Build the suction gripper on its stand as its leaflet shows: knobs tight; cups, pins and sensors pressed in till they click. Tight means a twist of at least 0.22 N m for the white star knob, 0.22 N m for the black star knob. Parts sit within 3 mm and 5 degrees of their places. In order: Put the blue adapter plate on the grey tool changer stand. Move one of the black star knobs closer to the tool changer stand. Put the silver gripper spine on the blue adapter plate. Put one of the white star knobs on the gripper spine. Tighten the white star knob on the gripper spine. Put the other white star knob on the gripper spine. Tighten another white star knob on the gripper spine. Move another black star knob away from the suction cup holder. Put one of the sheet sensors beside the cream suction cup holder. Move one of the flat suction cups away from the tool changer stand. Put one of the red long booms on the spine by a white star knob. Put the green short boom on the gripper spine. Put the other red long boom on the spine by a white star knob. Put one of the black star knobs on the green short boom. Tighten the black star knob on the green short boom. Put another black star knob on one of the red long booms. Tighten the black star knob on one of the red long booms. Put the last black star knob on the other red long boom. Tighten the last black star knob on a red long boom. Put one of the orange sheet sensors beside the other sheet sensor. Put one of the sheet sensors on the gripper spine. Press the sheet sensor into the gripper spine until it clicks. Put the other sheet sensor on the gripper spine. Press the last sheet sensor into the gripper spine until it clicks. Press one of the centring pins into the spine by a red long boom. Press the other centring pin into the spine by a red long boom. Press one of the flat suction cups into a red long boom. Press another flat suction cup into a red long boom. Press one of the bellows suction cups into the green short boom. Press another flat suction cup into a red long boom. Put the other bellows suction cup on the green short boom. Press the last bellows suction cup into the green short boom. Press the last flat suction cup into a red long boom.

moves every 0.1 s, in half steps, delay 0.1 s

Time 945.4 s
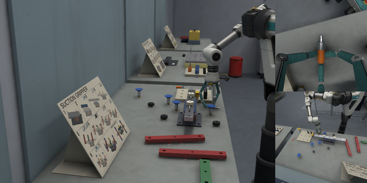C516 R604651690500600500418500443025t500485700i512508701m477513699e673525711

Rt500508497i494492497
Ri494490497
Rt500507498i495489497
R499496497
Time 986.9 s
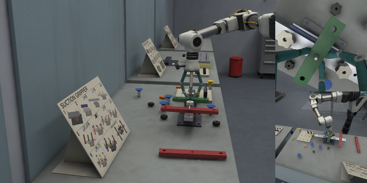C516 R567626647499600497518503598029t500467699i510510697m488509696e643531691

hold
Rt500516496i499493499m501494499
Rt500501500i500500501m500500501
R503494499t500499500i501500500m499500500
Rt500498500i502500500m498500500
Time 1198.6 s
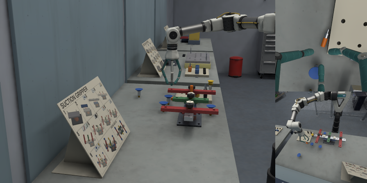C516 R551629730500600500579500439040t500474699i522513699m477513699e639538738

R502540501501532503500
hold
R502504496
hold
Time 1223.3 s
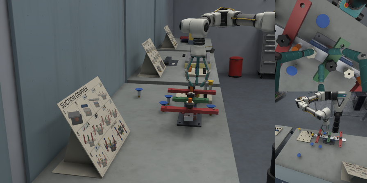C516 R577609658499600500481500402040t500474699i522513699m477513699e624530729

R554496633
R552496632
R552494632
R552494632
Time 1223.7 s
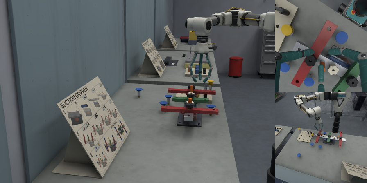C516 R585609681499600500481500402040t500474699i522513699m477513699e646530742

R552494632
R551496634
R553496635
R554496633
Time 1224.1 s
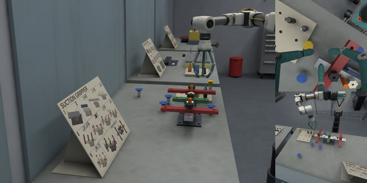C516 R594609704499600500481500402040t500474699i522513699m477513699e668532748

R553502630
R549514624
R543540609
R535562590
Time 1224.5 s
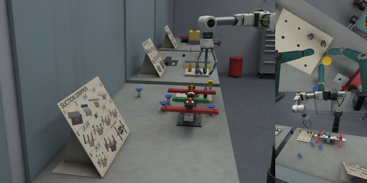C516 R602610725500600500481500402040t500474699i522513699m477513699e686533749

R525572557
R512564529
R505542507
hold
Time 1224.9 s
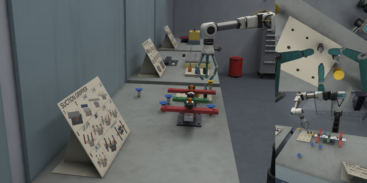C516 R606621736500600500481500402040t500474699i522513699m477513699e693534749

hold
R502498496500500500500
hold
hold
R499516497
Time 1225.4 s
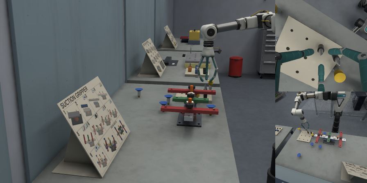C516 R606623736500600500481500402040t500474699i522513699m477513699e693535749

R496534498
R496550498
R497556496
R501556498
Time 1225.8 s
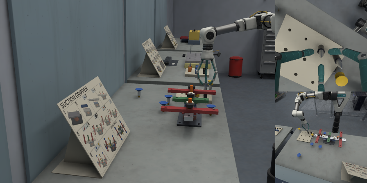C516 R605629736500600500481500402040t500474699i522513699m477513699e691535749

R502556496500500500500
R502550496
R502544496
R503528499
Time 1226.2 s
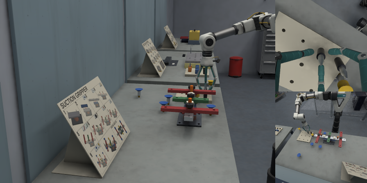C516 R605639735501600500481500402040t500474699i522513699m477513699e688537749

hold
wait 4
R500496496
R500494496
hold
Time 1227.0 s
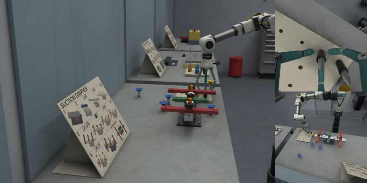C516 R605641736500600500481500402040t500474699i522513699m477513699e687537749

hold
hold
Rt500502500i498499500m502498500
Rt500507500i493496500m507496500
Rt500511500i490494500m510494500
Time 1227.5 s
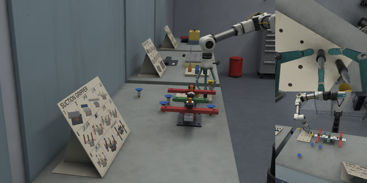C516 R605641736500600500481500402039t500474699i522513699m478513699e687537749

Rt500511500i491495500m509495500
Rt500506498i491495497m509495497
Rt500516494i480488491m521488491
Rt500526489i467481483m533481483
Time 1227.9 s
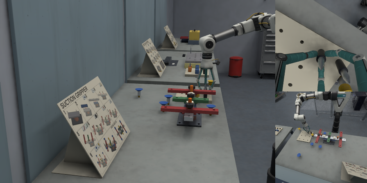C516 R605641736500600500481500402019t500484699i514508699m487508700e687537749

Rt500528489i466480482m534480482
R502494496
R502486496t500526489i466479482
R502474496
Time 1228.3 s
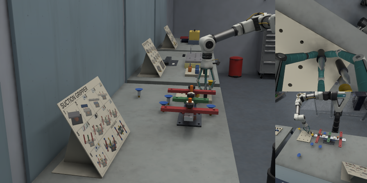C516 R605641736500600500481500402015t500486698i512508698m488507699e687537749

R502466496
R502460496
R501458498
R501460498t500525490i467478482m534480482
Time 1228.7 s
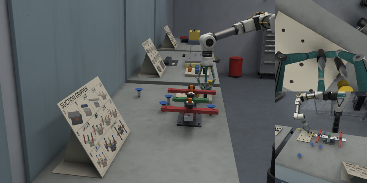C516 R605637735500600500481500402015t500486697i512508698m488507699e689536749

R501470498
R502482496
hold
hold
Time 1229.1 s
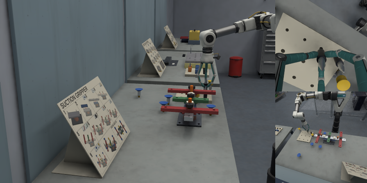C516 R605632736500600500481500402015t500486698i512508698m488507699e690536749

hold
R497470492
R488444483
R465428460
R440432433498500499500i467477481m534481482
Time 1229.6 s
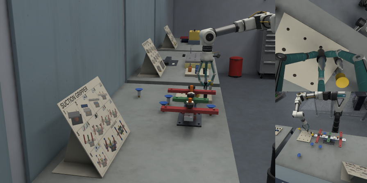C516 R604629735500600500481500402015t500486698i512508698m488507699e690535749

R419444412
R411454401498500499500
R413460393497500501500
R418462389e393496486
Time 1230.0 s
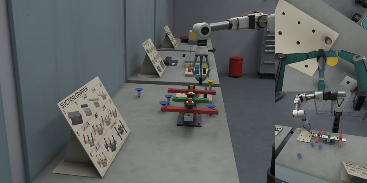C516 R593619723501600499481499402015t500486698i513508698m489507698e677536749

R423464387497500501500
R428470389497500501500
R445484409497500501500
R462498434
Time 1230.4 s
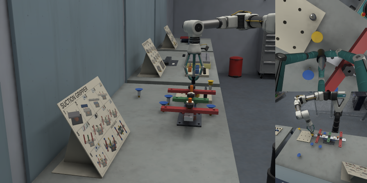C516 R579614704500600498481498402015t500486698i513508698m489507698e658535746

R481504463
hold
R499500493
hold
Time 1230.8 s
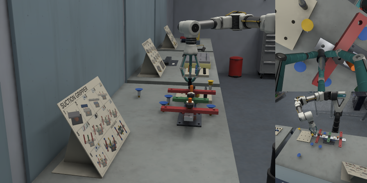C516 R574614696500600497481497402015t500486698i513508698m489507698e650536743

hold
hold
R515500497499500502500i466477481m533480482
R525506495
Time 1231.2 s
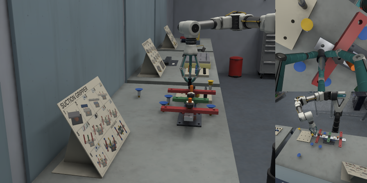C516 R574614696500600497481497402015t500486698i513508698m489507698e650536743

R525508495
R516508495
R506508496
R502508496
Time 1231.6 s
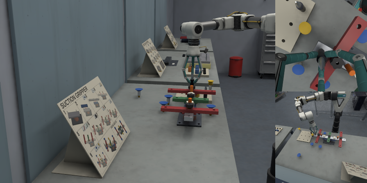C516 R577616695499600496481496402015t500486698i513508698m489507698e653536744

R502508496
R504508497
R504506497
hold
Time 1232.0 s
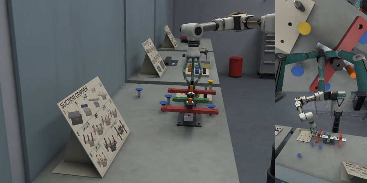C516 R577618695499600496481496402015t500486698i513508698m489507698e653537744

hold
hold
R502510496
R502520496
R502530496
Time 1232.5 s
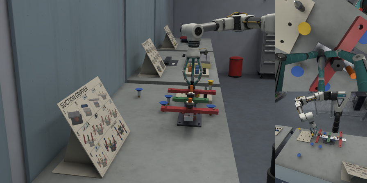C516 R577618695499600496481496402015t500486698i513508698m489507698e653537744

R501532498
R503530499
hold
Rt500526489i466481482
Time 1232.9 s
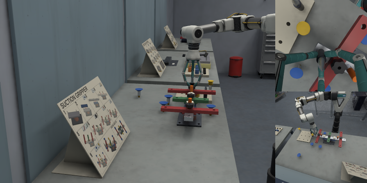C516 R577621695499600496481496402015t500486697i513507698m489507698e652538744

hold
hold
hold
R503504499
R503492499
